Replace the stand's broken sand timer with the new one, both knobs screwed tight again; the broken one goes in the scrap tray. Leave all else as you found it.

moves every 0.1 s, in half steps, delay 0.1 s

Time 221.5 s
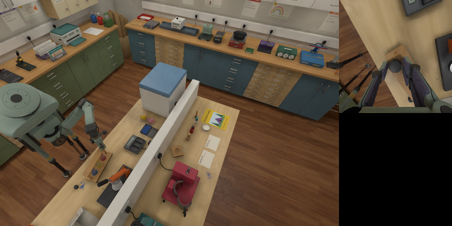C550 R365807418500600500565500424033e323768494

hold
hold
R500500500500500500492
R500500500500518500500
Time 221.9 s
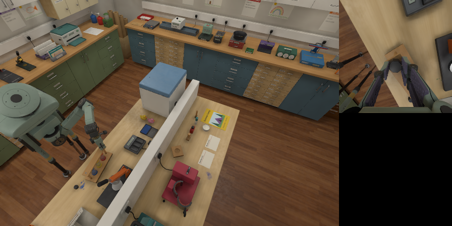C550 R365807418500600500565500424029e323769494

R500500500500558500500
R500500500500590500500
R500500500500606500500
R500500500500608500500e515522499
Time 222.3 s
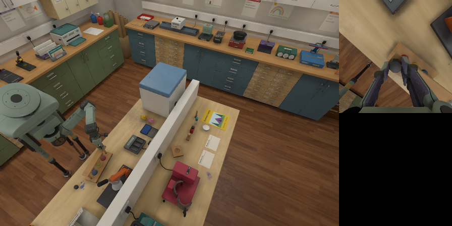C550 R365807418500600500524500403029e326773494

R500500500500606500504e502502501
R501500498500606500500e500500500
R501500498500608500500e498496499
R501500498499608502500e500500500
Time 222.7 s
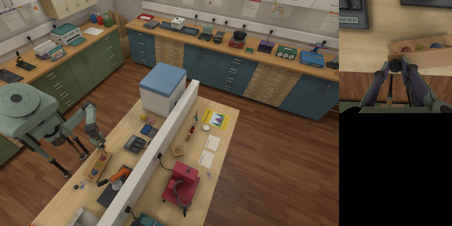C550 R365807418500600500449500414029e328776494

R501500498499606502500e500500500
R501500498500610500500e498498499
R501500498500608500500e500500500
R501500498499606502500e497496501
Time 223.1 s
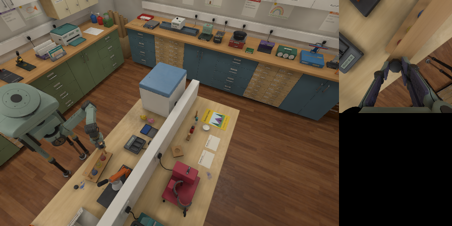C550 R365807418500600501403500475029e328776494

R501500498499610502500e504506499
R501500498499608502500e502504501
R499500497499606502500e502504501
R499500497499606502500e500500500
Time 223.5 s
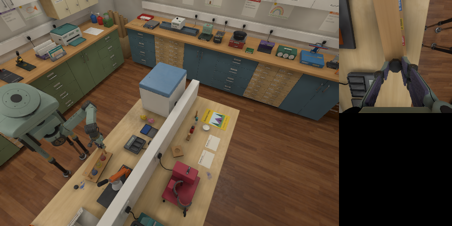C550 R366807418500600501414500550029e328776494

R499500497499608502500e501498498
R499500497499606502500e502502501
R498500499499608502500e498496499
R498500499499600502500e503504499
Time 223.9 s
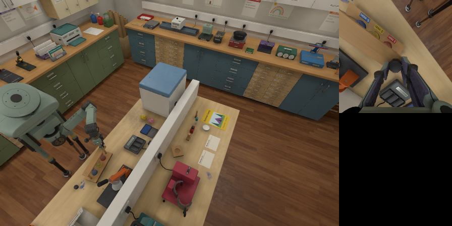C550 R366807418500600500475500597029e328776494

R498500499500580500500e501500498
R498500499500564500500e496492499
R498500499500560500500
R498500499500550500500
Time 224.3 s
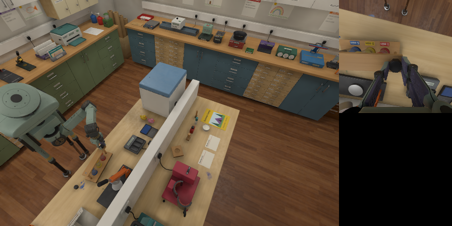C550 R366807418500600500530500595029e328776494

R498500499499528502500
hold
hold
R498500499500502500513
